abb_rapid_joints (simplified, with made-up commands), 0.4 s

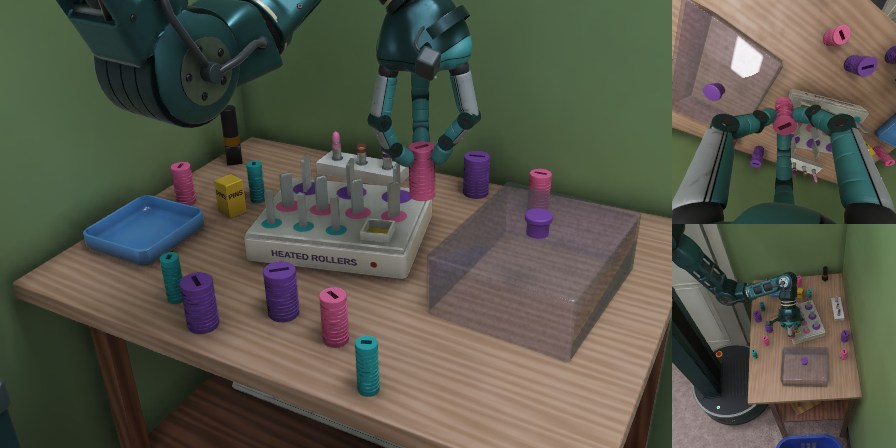R joints 12 17 98 -42 -105 -111, 447 -151 976, -1 0 -100, 11 99 0, 23, tips 0 -19 152, 17 10 152, -17 10 152. Torso joints 812. Camera -260 -420 1309, 77 41 -49, 44 -89 -5
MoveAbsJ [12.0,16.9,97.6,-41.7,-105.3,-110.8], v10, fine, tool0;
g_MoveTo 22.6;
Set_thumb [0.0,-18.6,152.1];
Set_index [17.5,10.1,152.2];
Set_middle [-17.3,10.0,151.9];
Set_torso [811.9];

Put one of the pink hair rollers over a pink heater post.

MoveAbsJ [3.4,25.1,82.6,-41.5,-104.8,-100.9], v300, fine, tool0;
g_MoveTo 7.7;
Set_thumb [0.0,-8.4,147.3];
Set_index [4.2,2.7,145.4];
Set_middle [-4.4,3.1,145.1];
